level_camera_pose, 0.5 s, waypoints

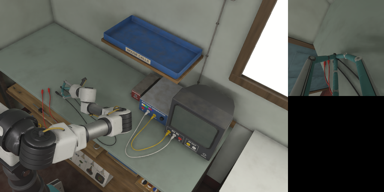R -393 1245 1146, -63 51 59, 37 86 -35, 3, tips 0 -7 199, 7 3 199, -8 3 199. Base. Camera 1283, 6 74 67, 100 -8 0
R402811536437551559537586465003t500500500i500500500m500500500 B500500500

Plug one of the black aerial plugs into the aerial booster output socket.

R402810536437551559537586465000t500502501i496499501m504500500
